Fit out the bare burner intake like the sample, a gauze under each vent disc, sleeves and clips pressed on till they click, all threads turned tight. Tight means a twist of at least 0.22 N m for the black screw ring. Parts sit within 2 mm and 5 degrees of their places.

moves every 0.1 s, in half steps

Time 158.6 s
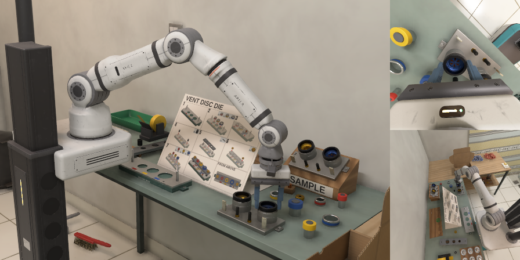C518 R556673595500600500401500514056e491558629

R499498498498616501500
R499498498498616501500
R499498498498616501500
R500498500498616501500
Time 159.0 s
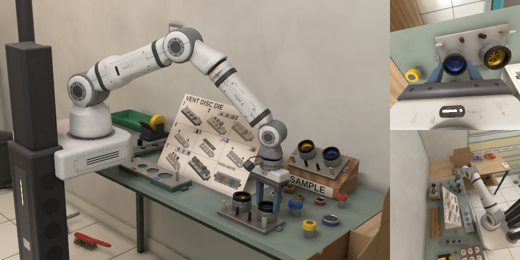C518 R556673595500600500444500583056e491558629

R500498500500616503500
R500498500498616501500
R500498500500610500510
R500498500500572500508
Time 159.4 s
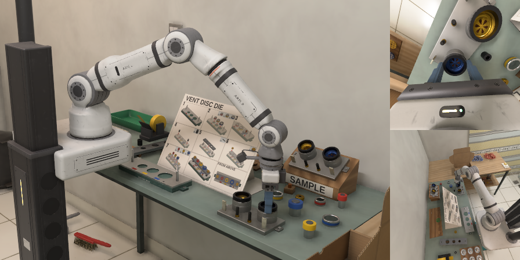C518 R556673595500600500519500598057e491558629

hold
hold
R500500500500492500500
R498500501500454500500
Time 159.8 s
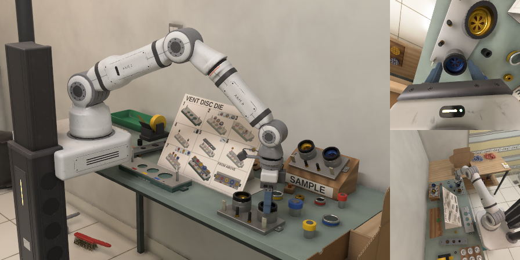C518 R556673595500600500519500598064e491558629

R500500500500412500500
R500500500500388500500
R500500500502384499500
R498500501502384499500
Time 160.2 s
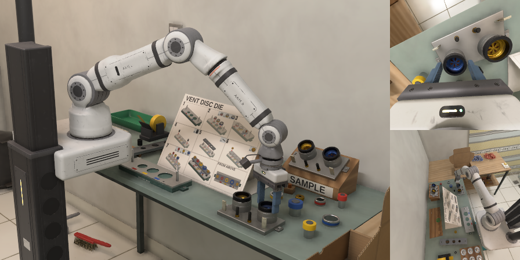C518 R556673595500600500444500583064e491558629

R499500498502384499500
R500500500500384500500
R500500500500384500500
R500500500500384500500
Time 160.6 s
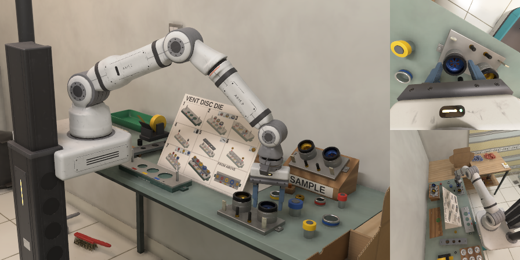C518 R556673595500600500401500515064e491558629

R500500500502384499500
R500500500502384499500
R500500500500384500500
R500498500500384500500
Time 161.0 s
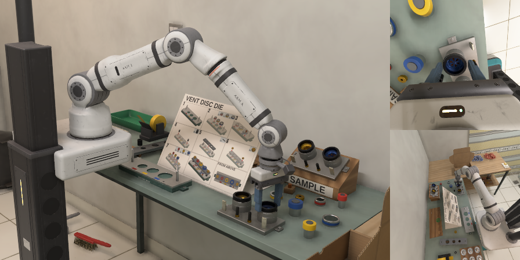C518 R556673595500600500422500438064e491558629

R500498500500384500500
R500500500500384500500
R500500500500384500500
R500500500500384500500
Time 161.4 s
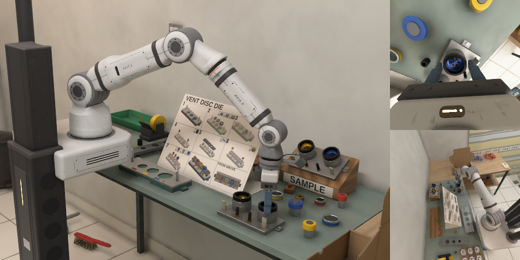C518 R556673595500600500493500400064e491558629

R500500500502384499500
R500500500502384499500
R500500500500384500500
R500500500500384500500
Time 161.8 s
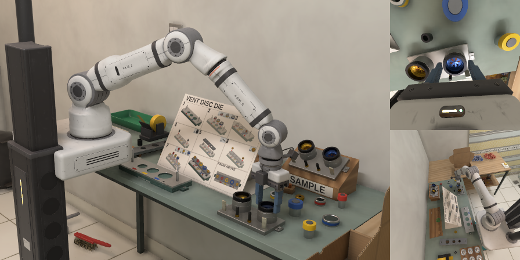C518 R556673595500600500569500427064e491558629

R500500500500384500500
R500498500500384500500
R500498500500384500500
R498500501502384499500
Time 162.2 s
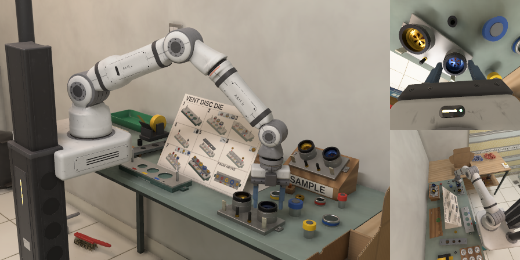C518 R556673595500600500600500502064e491558629

R500500500502384499500
R499500498502384499500
R500498500500392500500
R500500500500430500500
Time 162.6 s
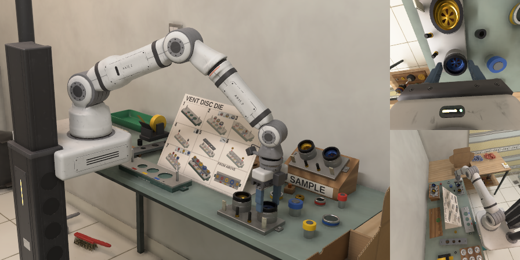C518 R556673595500600500570500571064e491558629

R500500500500472500500
hold
R500500500500500500488
hold
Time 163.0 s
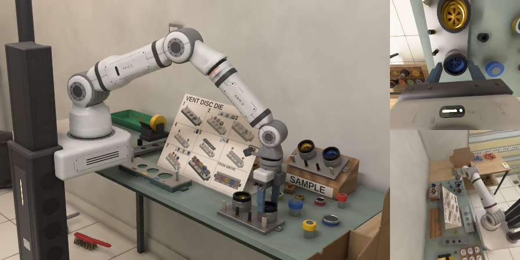C518 R556673595500600500566500575059e491558629

hold
hold
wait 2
R500500500500546500500
R500500500500592500500
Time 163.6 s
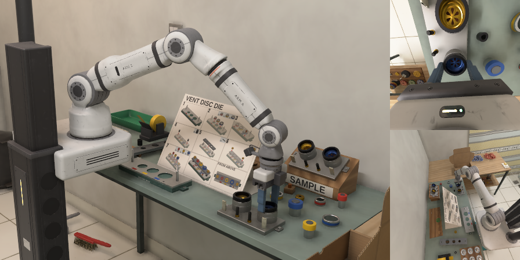C518 R556673595500600500574500567056e491558629

R500500500500614500500
R500500500498616501500
R500498500498616501500
R500498500498616501500
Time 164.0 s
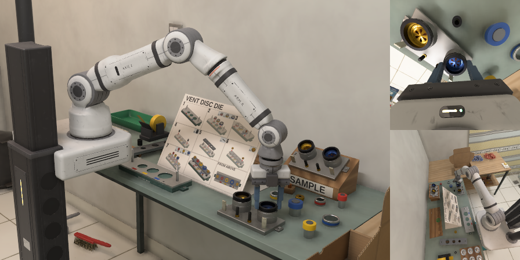C518 R556673595500600500600500492056e491558629

R500498500498616501500
R500498500498616501500
R500498500501616502500
R500498500500616500500
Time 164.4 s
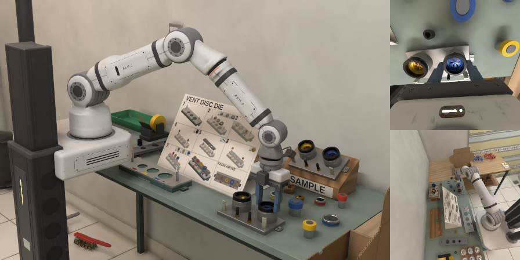C518 R556673595500600500562500421056e491558629

R500498500500616500500
R500498500500618500500
R500498500500618500500
R500498500498616501500
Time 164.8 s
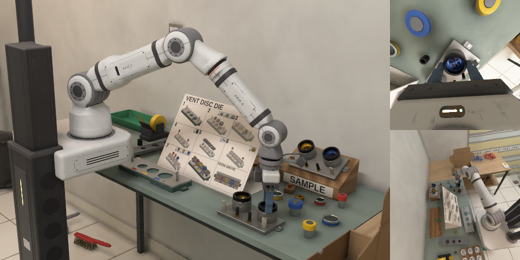C518 R556673595500600500483500401056e491558629

R500498500498616501500
R500498500498616501500
R500498500498616501500
R499498498498616501500
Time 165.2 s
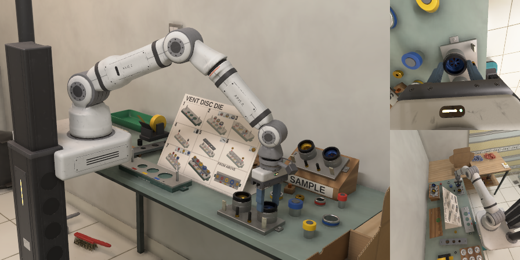C518 R556673595500600500416500446056e491558629

R499498498498616501500
R499498498498616501500
R499498498498616501500
R499498498498616501500
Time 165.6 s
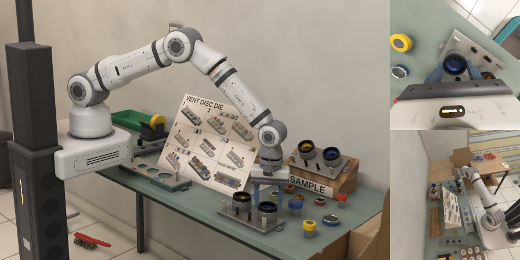C518 R556673595500600500403500525056e491558629

R499498498500616503500
R499498498501616502500
R499498498500616500500
R499498498498616501500
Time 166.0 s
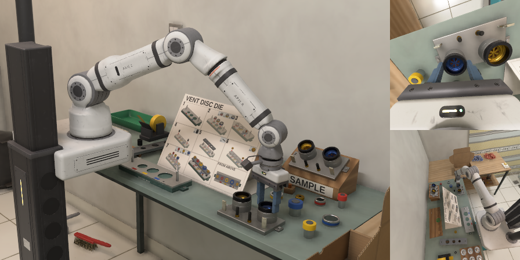C518 R556673595500600500453500588056e491558629

R499498498498616501500
R499498498498610501510
R499498498500572500508
hold
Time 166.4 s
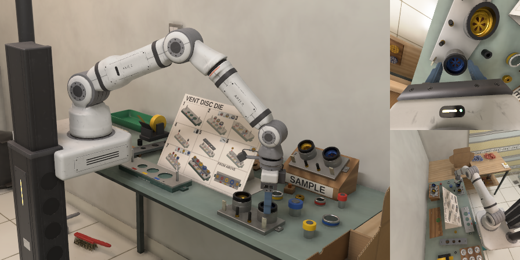C518 R556673595500600500522500598066e491558629

hold
R501500502498492501500
R501500502500454500500
R498500501500412500500
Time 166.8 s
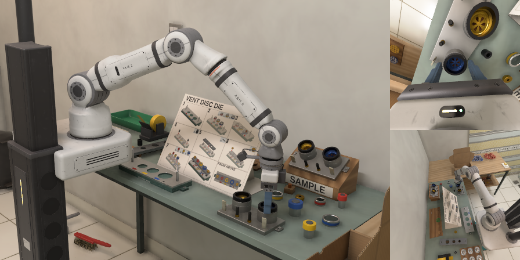C518 R556673595500600500511500599064e491558629

R498500501500390500500
R500500500500386500500
R500500500502386499500
R500500500502386499500
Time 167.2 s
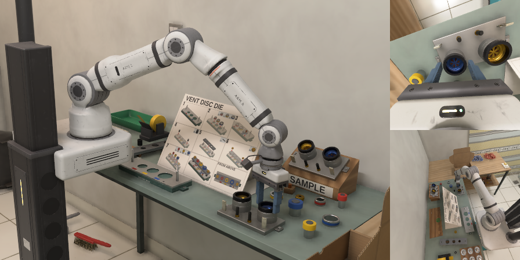C518 R556673595500600500437500578064e491558629

R500498500502386499500
R500498500500386500500
R500500500500386500500
R500500500500386500500
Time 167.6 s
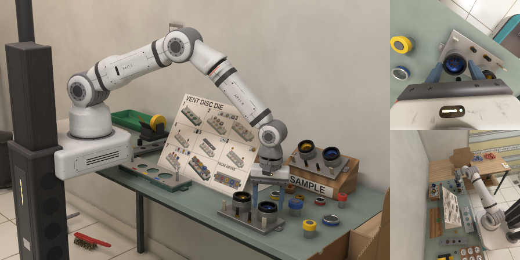C518 R556673595500600500400500508064e491558629

R500500500502386499500
R500500500502384499500
R500500500500384500500
R500500500500392500500
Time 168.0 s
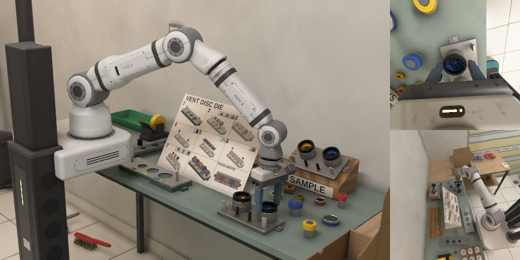C518 R556673595500600500427500432064e491558629

R500500500500432500500
R500500500500474500500
hold
R500498500500500500488
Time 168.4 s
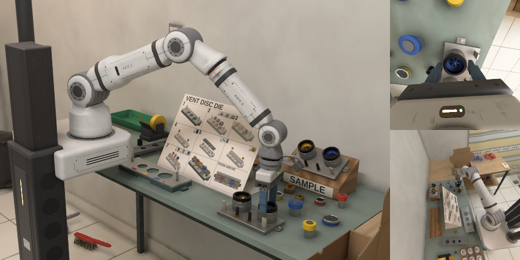C518 R556673595500600500450500413064e491558629

hold
hold
hold
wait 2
R500500500500534500490
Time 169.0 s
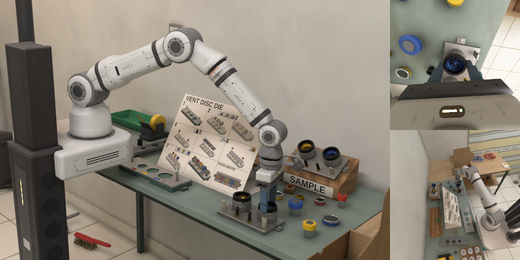C518 R556673595500600500450500413056e491558629

R500500500500570500500
R500500500500586500500
R500500500498588501500
R500500500500588503500
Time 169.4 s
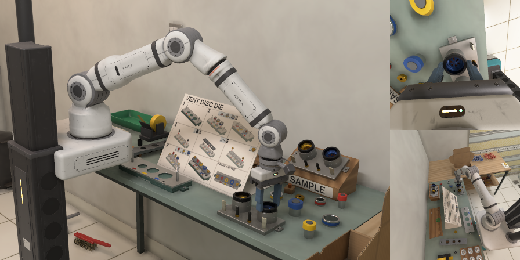C518 R556673595500600500412500452056e491558629

R500500500500584503500
R500500500498568501500
R500500500498550501500
R500500500500540503500
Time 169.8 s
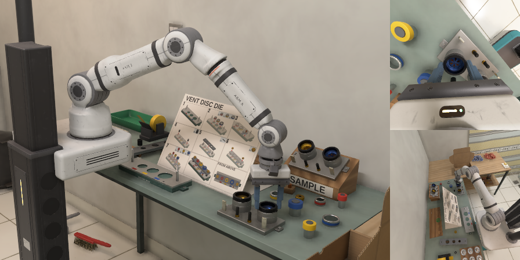C518 R556673595500600500400500499056e491558629

R500500500501538502500
R500500500501538502500
R500500500500538503500
R500500500500538503500
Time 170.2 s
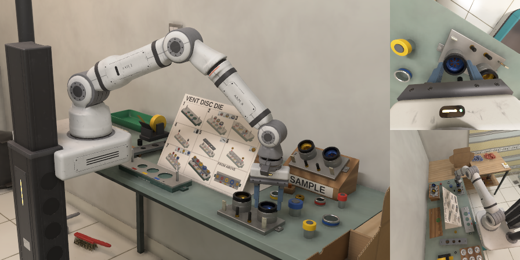C518 R556673595501600500404501526056e491558629

R500500500500538503500
R500500500501538502500
R500500500501538502500
R500500500501530502500
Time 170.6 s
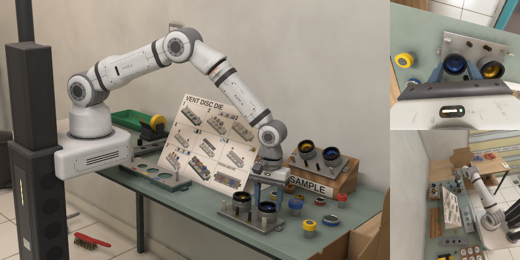C518 R556673595500600500413500550056e491558629

R500500500500490500500
hold
hold
hold
hold
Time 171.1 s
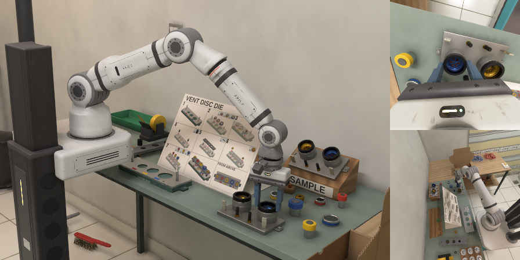C518 R556673595500600500412500547056e491558629

R500500500499498498514
hold
hold
hold
hold
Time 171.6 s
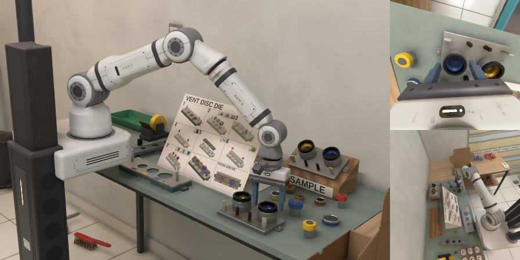C518 R556673595500600500411500546070e491558629

hold
R500494500
R500484500
R500468500
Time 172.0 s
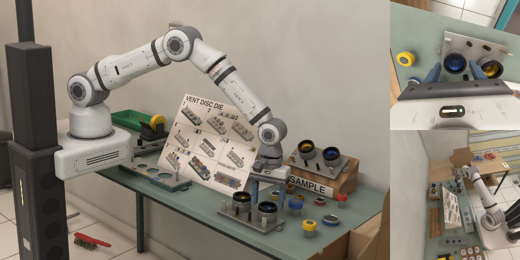C518 R556671595501600500411501546070e490557629

R500446500
R500426500
R500418500
R500428500
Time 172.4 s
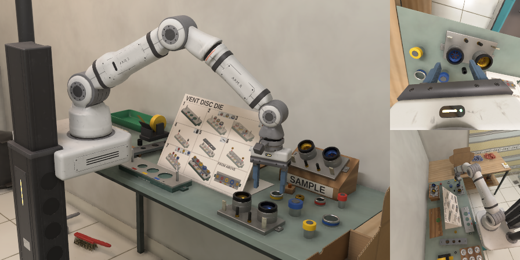C518 R556656595501600500411501546070e487550631

R500448500
R500468500
hold
R500496500
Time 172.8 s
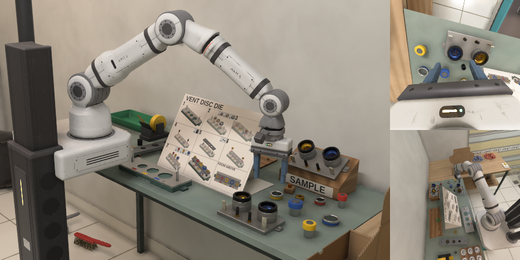C518 R556651595501600500411501546070e485546633

hold
hold
hold
hold
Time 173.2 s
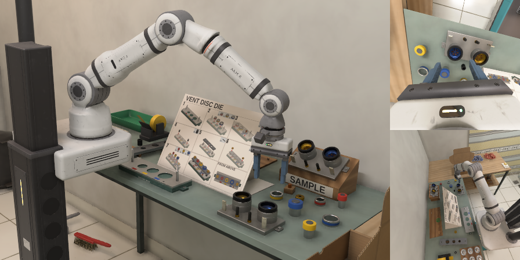C518 R556650595501600500411501546070e485546633

hold
hold
hold
hold
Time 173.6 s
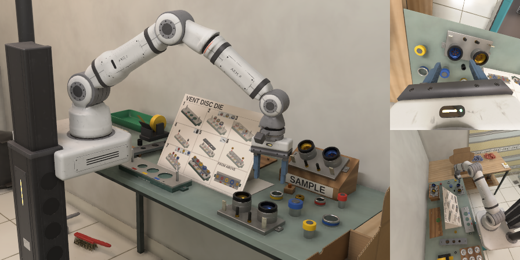C518 R556650595501600500411501546070e485546633

done
